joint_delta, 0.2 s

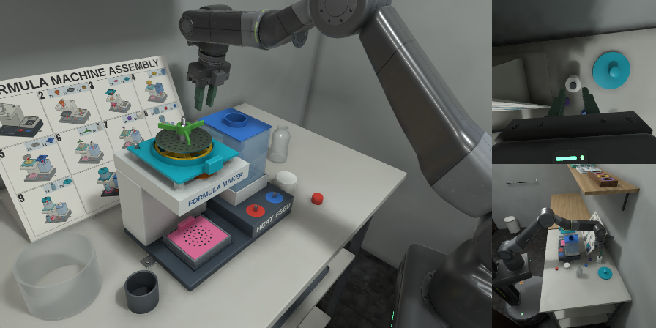R joints 13 61 37 -1 72 2, 768 -227 135, 16 -5 -99, -26 -97 0, 32. Torso joints 425. Base. Camera 286 524 516, 34 -77 -54, -88 -46 9

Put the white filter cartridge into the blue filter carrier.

R500507509499482502500 B500500500
